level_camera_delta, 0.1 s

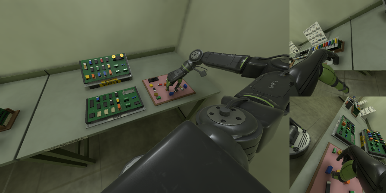R 179 459 443, 0 100 0, -97 0 -23, 22, tips 15 21 125, 15 73 125, 6 43 74, -10 40 66, -22 39 59. L -553 261 33, 1 100 0, 74 -1 -67, 96, tips 15 12 123, 21 -106 124, 4 -106 125, -13 -107 122, -28 -104 102. Base. Head -36 51. Camera 525, 0 77 63, 100 0 0

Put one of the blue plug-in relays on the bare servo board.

R509517502500504500501t500500500i500499500m499500500r500500500l500500500 L500500500 B500500500
